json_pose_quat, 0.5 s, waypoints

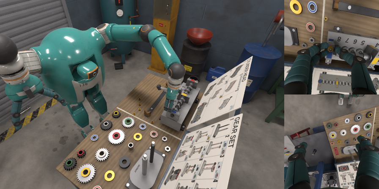R 418 -319 1205, 0 0 -100, 0 100 0, 126, tips 0 -75 146, 12 74 147, -12 74 147. L 619 184 978, 0 0 -100, -31 95 0, 16, tips 0 17 145, 12 -16 146, -12 -16 146. Base. Camera 901 -342 1629, -49 53 -70, 73 69 1
{"right": {"position": [0.418, -0.319, 1.205], "rotation": [0.000, 0.000, -1.000, -0.002], "gripper": 0.126, "thumb": [0.000, -0.075, 0.146], "index": [0.012, 0.074, 0.147], "middle": [-0.012, 0.074, 0.147]}, "left": {"position": [0.619, 0.184, 0.978], "rotation": [0.003, 0.156, -0.988, 0.001], "gripper": 0.016, "thumb": [0.000, 0.017, 0.145], "index": [0.012, -0.016, 0.146], "middle": [-0.012, -0.016, 0.146]}, "base": [0.000, 0.000, 0.000]}

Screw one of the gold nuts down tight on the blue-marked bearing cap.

{"left": {"position": [0.618, 0.185, 0.978], "rotation": [0.004, 0.300, -0.954, -0.001]}}
